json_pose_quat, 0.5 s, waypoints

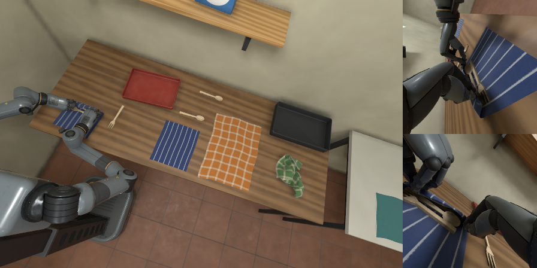R 526 -1 34, 50 -3 -87, 86 -6 50, 0, tips 17 41 123, 24 49 125, 6 48 124, -14 43 56. L 539 147 41, 49 -5 -87, 4 100 -3, 0, tips 15 -38 125, 24 -49 124, 6 -46 124, -14 -43 56. Base. Camera 168 -585 1146, 35 -2 -94, 24 -96 11
{"right": {"position": [0.526, -0.001, 0.034], "rotation": [0.189, 0.706, 0.659, 0.178], "gripper": 0.000, "thumb": [0.017, 0.041, 0.123], "index": [0.024, 0.049, 0.125], "middle": [0.006, 0.048, 0.124], "ring": [-0.014, 0.043, 0.056]}, "left": {"position": [0.539, 0.147, 0.041], "rotation": [0.256, 0.016, 0.966, -0.020], "gripper": 0.000, "thumb": [0.015, -0.038, 0.125], "index": [0.024, -0.049, 0.124], "middle": [0.006, -0.046, 0.124], "ring": [-0.014, -0.043, 0.056]}, "base": [0.000, 0.000, 0.000]}

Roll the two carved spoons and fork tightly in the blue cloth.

{"right": {"position": [0.512, 0.000, 0.037], "rotation": [0.185, 0.708, 0.659, 0.174], "thumb": [0.020, 0.060, 0.116], "index": [0.023, 0.038, 0.120], "middle": [0.006, 0.039, 0.119], "ring": [-0.013, 0.041, 0.057]}, "left": {"position": [0.526, 0.148, 0.043], "rotation": [0.251, 0.016, 0.968, -0.018], "thumb": [0.020, -0.069, 0.111], "index": [0.023, -0.034, 0.118], "middle": [0.006, -0.035, 0.117], "ring": [-0.013, -0.042, 0.057]}}
